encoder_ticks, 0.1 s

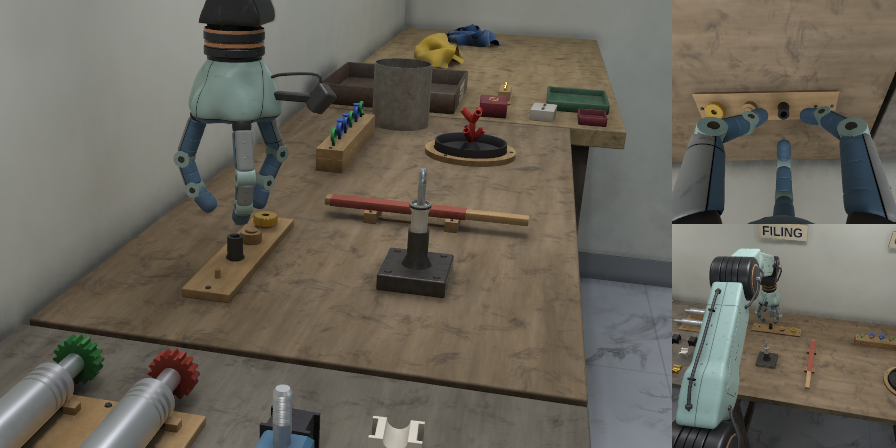R joints 22 48 61 5 62 -59, 577 -242 873, 0 1 -100, 82 58 0, 43, tips 0 -30 146, 25 15 146, -25 14 146. Torso joints 240. Camera 643 634 1168, -18 -92 -34, -98 18 4
2302,2599,2741,2100,2757,1371,43,0,-30,146,25,15,146,-25,14,146,240

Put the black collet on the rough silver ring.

2301,2602,2743,2100,2750,1371,41,0,-27,146,23,14,146,-23,13,146,240
